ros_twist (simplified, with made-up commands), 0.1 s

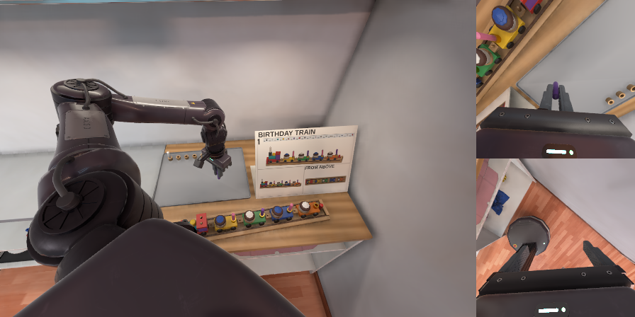R 264 -361 272, 0 0 -100, 0 -100 0, 110. L 393 421 126, 0 0 -100, -5 100 0, 11. Base. Head 42 48. Camera 111 54 723, 49 45 -74, 67 -74 0

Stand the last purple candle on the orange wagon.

right_twist: {linear: {x: 0.000, y: 0.000, z: 0.000}, angular: {x: 0.00, y: 0.00, z: 0.00}}
right_gripper: {position: 0.110}
left_twist: {linear: {x: 0.065, y: -0.265, z: -0.003}, angular: {x: 0.05, y: 0.01, z: 0.72}}
left_gripper: {position: 0.007}
cmd_vel: {linear: {x: 0.000, y: 0.000}, angular: {z: 0.00}}
head: {pan: 0.00, tilt: 0.00}
